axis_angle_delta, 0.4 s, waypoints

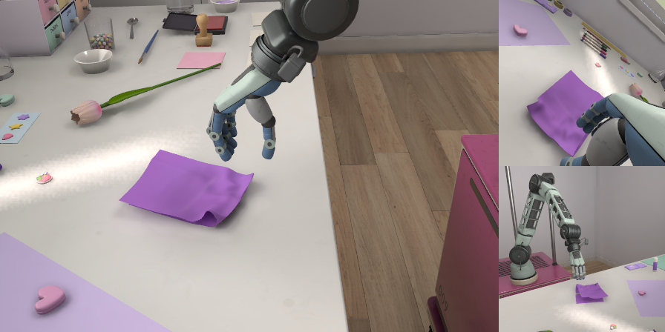R 775 112 810, -11 8 -99, 97 -23 -13, 41, tips 13 13 104, 17 67 105, 4 67 105, -11 66 102, -23 68 92. Camera 732 734 1182, 6 -84 -54, -100 -4 -4

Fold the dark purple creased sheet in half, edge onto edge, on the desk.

position: 2.5 -1.6 -1.6; rotation: -0.01 -0.24 0.97 13.1; gripper: 4.0; thumb: 0.0 0.0 0.0; index: 0.1 -0.1 0.0; middle: 0.0 -0.1 0.0; ring: 0.0 0.0 0.0; little: 0.0 0.0 0.0
